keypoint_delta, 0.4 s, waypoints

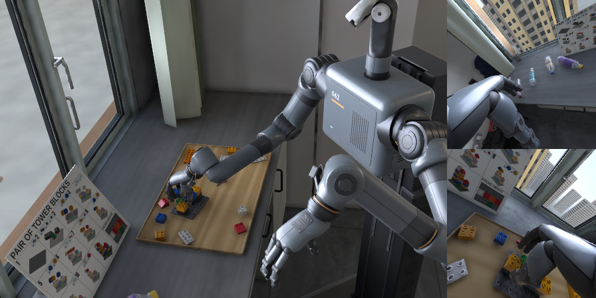R -232 1165 1357, -2 100 -2, -89 -1 46, 48, tips 17 14 124, 26 79 125, 6 79 125, -13 40 65. L 89 816 733, 0 100 0, 91 0 42, 96, tips 17 13 122, 29 -106 123, 6 -107 125, -18 -107 121. Base. Camera 1240, -4 58 82, 100 7 0

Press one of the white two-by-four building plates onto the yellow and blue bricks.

R500500500507501496493501503t500484501i502516501m500474478r500500501 L500500500 B500500500
